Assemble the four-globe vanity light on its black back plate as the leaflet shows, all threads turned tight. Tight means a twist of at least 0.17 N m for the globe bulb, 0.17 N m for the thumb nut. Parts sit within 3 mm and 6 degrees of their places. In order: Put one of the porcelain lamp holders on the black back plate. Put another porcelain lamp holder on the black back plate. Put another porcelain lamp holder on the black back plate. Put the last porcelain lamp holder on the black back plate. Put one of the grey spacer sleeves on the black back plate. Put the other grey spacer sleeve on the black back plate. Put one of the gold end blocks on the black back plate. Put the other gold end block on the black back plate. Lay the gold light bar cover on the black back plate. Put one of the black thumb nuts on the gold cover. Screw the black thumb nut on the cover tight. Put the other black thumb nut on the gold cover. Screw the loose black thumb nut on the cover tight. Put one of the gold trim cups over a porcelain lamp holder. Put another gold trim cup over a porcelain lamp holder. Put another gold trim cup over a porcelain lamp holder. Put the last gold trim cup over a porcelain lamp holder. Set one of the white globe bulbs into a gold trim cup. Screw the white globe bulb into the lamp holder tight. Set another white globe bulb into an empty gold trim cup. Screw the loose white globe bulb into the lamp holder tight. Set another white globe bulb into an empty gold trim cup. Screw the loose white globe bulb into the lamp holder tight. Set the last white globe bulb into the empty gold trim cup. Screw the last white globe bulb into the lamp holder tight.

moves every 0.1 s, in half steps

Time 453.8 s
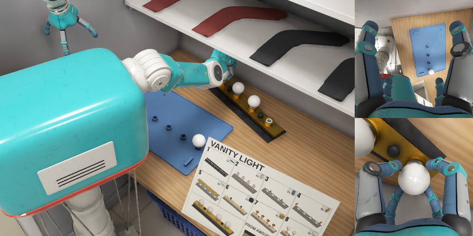C547 R556764567501600503443498582055t500466623i534500623m500534623r466500623e531711496 L422663484499593536503464593126t500573623i573500623m500427623r427500623e366594423

R499496498498408501500
R500498500500442500500
R500498500500478500500
hold
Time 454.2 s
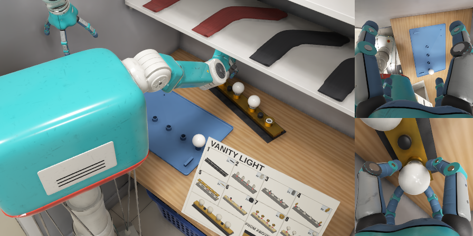C547 R555765567500600502413499549055t500466623i534500623m500534623r466500623e533710496 L422663484499593536503464593126t500573623i573500623m500427623r427500623e366594423

hold
R500498500500502500500t500503500i496500500m500496500r504500500
R498496501500504500500t500504500i495500500
R497496499500506500500t500504500i495500500m500496500r504500500
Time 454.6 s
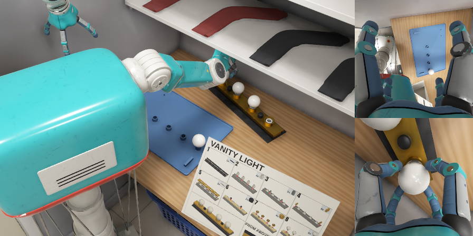C547 R555764567500600502413499550051t500468623i532500623m500532623r468500623e533709496 L422663484499593536503464593126t500573623i573500623m500427623r427500623e367594423

R499498498500510500500t500504500i495500500m500496500r504500500
R502498499500520500500t500499500i500500499m500496500r500500501
R500498500502536499500t500502499i495500498m500496499r504500499
R500500500502562499500t500507498i488500496m500490497r511500496
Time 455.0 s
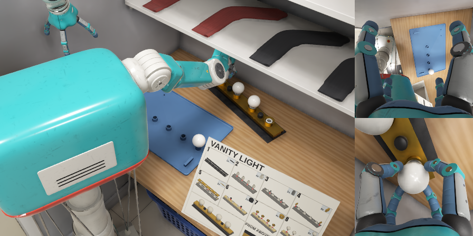C547 R555764567501600503422499563048t500468623i530500623m500530623r469500624e532710496 L422663484499593536503464593126t500573623i573500623m500427623r427500623e367594423

R501500497501586502500t500512497i483500495m500485495r517500494e482512505
R501498497501596502500t500512496i483500494m500485494r517500494
R500498500500600500500
R500500500500600500500
